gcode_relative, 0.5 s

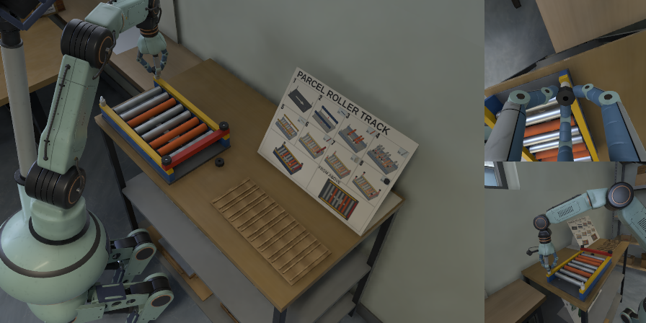R 375 395 98, 0 1 -100, 83 -56 0, 23, tips 0 -20 145, 18 11 146, -15 9 144. Base. Camera 83 -930 1108, 28 60 -75, 90 -43 0

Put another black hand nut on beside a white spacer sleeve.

G91 G1 X-2.1 Y1.4 Z-0.2 A-0.4 B0.1 C-62.1 S7.6
